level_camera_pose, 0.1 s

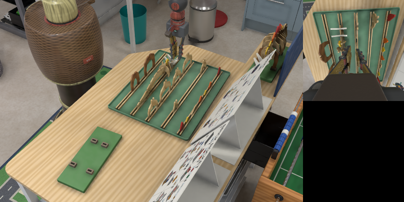R 87 1016 1325, 0 100 0, 86 0 -51, 16. Base. Camera 1171, -2 71 71, 100 3 0
R522754581500600500586500449016 B500500500

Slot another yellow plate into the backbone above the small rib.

R532756572500600500586500449026
